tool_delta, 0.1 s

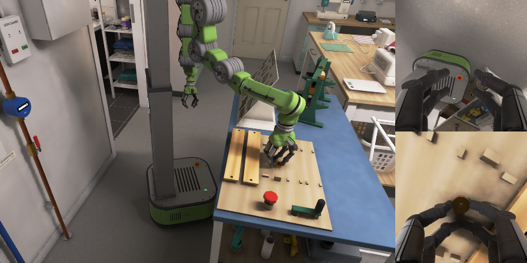R 333 690 819, -1 100 0, -96 -1 -27, 23, tips 19 -19 146, 18 20 146, -18 7 142, -18 -6 142. L -28 970 1752, -1 98 -21, 91 10 40, 40, tips 18 28 147, 18 -27 147, -18 -27 147, -18 27 147. Base. Camera 1574, 2 56 83, 100 -3 0

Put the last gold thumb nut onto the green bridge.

R500500496500500500485t500511496i500484494m500497499r500503498 L500500500500500500501t500500500i500500500m500500500r500500500 B500500500
